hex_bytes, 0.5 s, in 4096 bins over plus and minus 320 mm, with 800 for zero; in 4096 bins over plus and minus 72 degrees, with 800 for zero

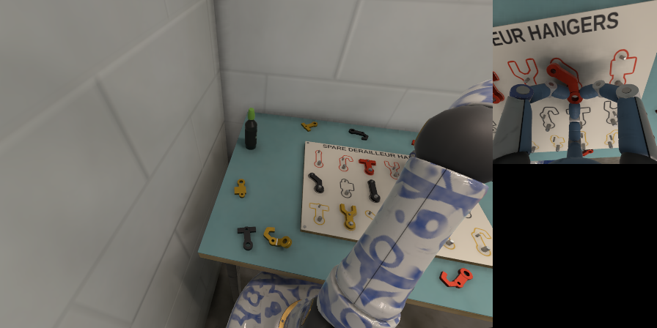R 516 495 403, 0 100 1, 65 1 -76, 18, tips 0 -17 131, 15 8 131, -15 8 131. Base. Camera 1508, 0 74 67, 100 0 0

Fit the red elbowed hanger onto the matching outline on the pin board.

800801861800800800FAC800800800800800800800800800800800800
